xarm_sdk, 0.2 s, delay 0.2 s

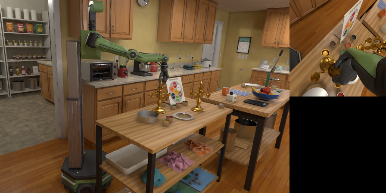R 663 -173 270, -39 -40 -83, 64 53 -55, 27, tips 14 23 124, 24 64 125, 7 67 126, -10 42 56. Base. Camera 218 -1988 640, 16 95 -26, 99 -15 5
arm.set_servo_cartesian([663.3, -173.3, 270.5, -146.4, 2.7, 131.5])
arm.set_gripper_position(238)
arm.move_thumb(14.5, 23.3, 124.1)
arm.move_index(23.8, 63.5, 125.3)
arm.move_middle(6.6, 66.8, 125.8)
arm.move_ring(-9.9, 42.1, 56.5)
base.move(0.0, 0.0, 0.0)

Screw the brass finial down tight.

arm.set_servo_cartesian([661.5, -177.4, 270.4, -148.0, 1.3, 94.8])
arm.set_gripper_position(102)
arm.move_thumb(17.4, 32.3, 122.1)
arm.move_index(23.0, 58.7, 123.9)
arm.move_middle(5.6, 57.8, 121.8)
arm.move_ring(-9.9, 42.5, 56.0)
base.move(-0.1, 0.0, 0.0)
